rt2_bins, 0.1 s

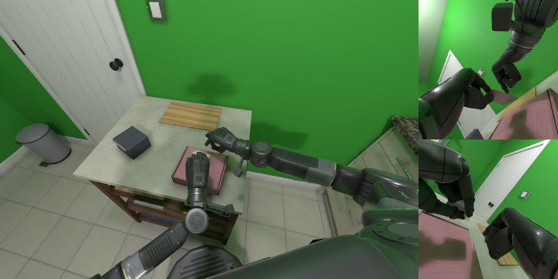R 491 -125 123, 51 45 -74, 55 48 68, 0, tips 21 44 80, 18 48 125, 6 44 74, -10 40 66, -22 38 60. L 423 -82 144, 91 -11 -41, -37 23 -90, 0, tips 15 -41 123, 17 -51 125, 6 -45 63, -10 -43 56, -22 -42 51. Base. Head -15 49. Camera 67 -22 648, 64 -17 -75, -25 -97 0

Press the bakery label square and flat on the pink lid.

0 128 128 128 128 128 128 255 128 128 128 128 128 128 128 128 128 128 128 128 128 128 128 128 128 128 128 128 128 255 128 128 128 128 128 128 128 128 128 128 128 128 128 128 128 128 128 128 128 128
